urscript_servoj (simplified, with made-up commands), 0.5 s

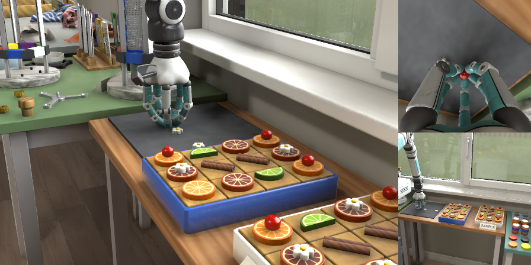R joints -9 67 90 0 23 -57, 592 81 26, 0 0 -100, 42 91 0, 16, tips 0 -17 146, 15 -5 146, 9 12 146, -9 13 146, -16 -6 147. Torso joints 802. Base. Camera 212 -940 400, 38 85 -35, 91 -41 -1
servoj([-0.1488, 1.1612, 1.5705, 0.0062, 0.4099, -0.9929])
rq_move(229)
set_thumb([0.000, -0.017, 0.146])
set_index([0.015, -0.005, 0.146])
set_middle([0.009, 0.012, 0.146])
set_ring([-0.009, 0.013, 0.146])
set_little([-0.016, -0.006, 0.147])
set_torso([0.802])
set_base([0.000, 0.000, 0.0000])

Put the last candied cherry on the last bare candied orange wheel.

servoj([-0.1480, 1.0994, 1.6111, 0.0065, 0.4316, -0.9941])
rq_move(253)
set_thumb([0.000, -0.014, 0.145])
set_index([0.012, -0.003, 0.144])
set_middle([0.007, 0.010, 0.144])
set_ring([-0.007, 0.009, 0.144])
set_little([-0.012, -0.004, 0.145])
set_base([0.000, 0.000, 0.0002])
